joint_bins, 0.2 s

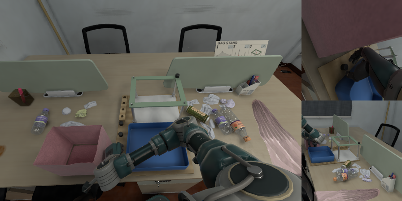R joints 43 19 -95 112 2 -103 76, 380 23 802, 6 -34 -94, 99 15 1, 34, tips 15 22 124, 24 71 126, 6 71 125, -10 40 66, -21 39 59. Torso joints 752. Base. Head -24 49. Camera 124 -34 1470, 60 -27 -76, -41 -91 0

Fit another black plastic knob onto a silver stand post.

125 128 126 120 125 136 130 90 128 128 128 128 128 128 128 128 128 128 128 128 128 128 128 128 128 128 128 128 128
